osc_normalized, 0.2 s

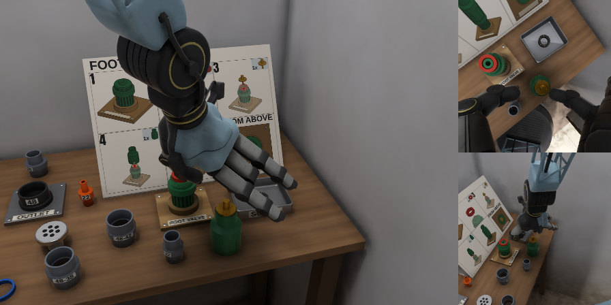R 556 100 138, 36 4 -93, 23 -97 4, 46, tips 0 -36 158, 30 124 157, 0 34 160, -30 124 158. Camera 163 -248 548, 65 53 -55, 63 -78 0

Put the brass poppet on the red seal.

[-0.024, -0.102, 0.000, 0.005, -0.008, -0.103, 0.38, 0.000, 0.000, 0.000, 0.000, 0.000, 0.000, 0.000, 0.000, 0.000, 0.000, 0.003, -0.006]
